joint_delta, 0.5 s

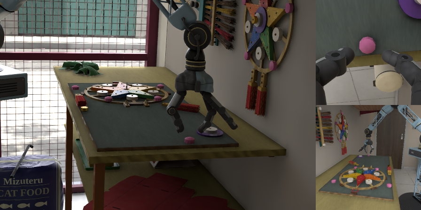R joints 56 39 6 98 -5 43 -11, 484 -547 65, 0 0 -100, 79 -61 0, 42, tips 0 -34 176, 30 125 157, 0 31 178, -30 124 157. Torso joints 468. Base. Camera -670 -1577 517, 68 69 -25, 72 -69 5

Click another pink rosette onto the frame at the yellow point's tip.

R497522496503498475502501t500500500i500499501m500500500r500501501 B500500500
